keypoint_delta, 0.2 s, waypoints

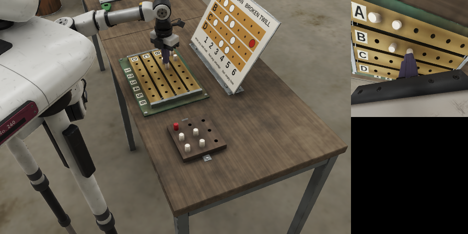R -79 786 1106, 0 100 -1, 78 0 -63, 0. Base. Camera 1722, -4 71 70, 100 5 0

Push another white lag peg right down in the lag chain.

R500520499500499502500500502 B500500500
